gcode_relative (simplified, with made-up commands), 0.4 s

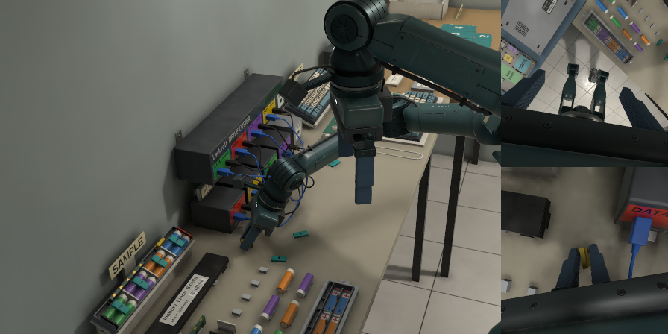R 615 -335 16, 50 -3 -86, -6 -100 0, 16. L 454 102 466, 0 0 -100, 0 -100 0, 110. Base. Camera 602 806 915, -1 -85 -52, -100 6 -7

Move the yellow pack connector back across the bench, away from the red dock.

T1 G91 G1 X0.1 Y0.1 Z0.0 A0.0 B0.0 C0.0 S10.1
